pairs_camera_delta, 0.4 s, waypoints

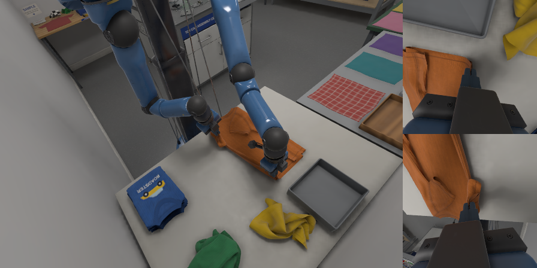R 67 -10 898, 37 42 83, -70 72 -5, 3. L 286 153 777, 25 61 75, -76 60 -24, 3. Base. Camera 796, -16 -61 -78

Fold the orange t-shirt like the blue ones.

R: position x=+28 y=-30 z=+1 rotation rx=+3.5 ry=+2.8 rz=-2.9 grip=+2 | L: position x=+12 y=-14 z=-1 rotation rx=+0.0 ry=+0.0 rz=-0.1 grip=-3 | base forward=+0 left=+0 turn_left=+0.0
